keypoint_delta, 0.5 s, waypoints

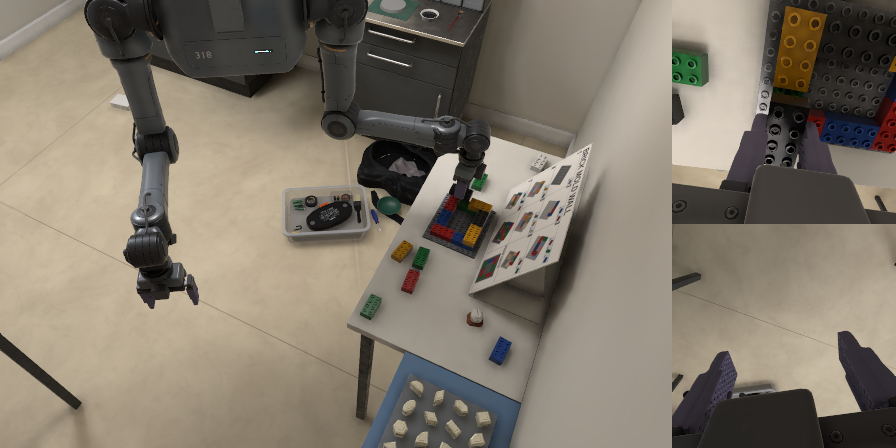R -404 1074 615, 0 100 0, -100 0 -9, 94. L 358 1117 1002, 0 100 0, -50 0 -87, 30. Base. Camera 1193, -1 79 62, 100 1 0

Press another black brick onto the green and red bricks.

R500500500 L502527499514500526485500474 B500500500
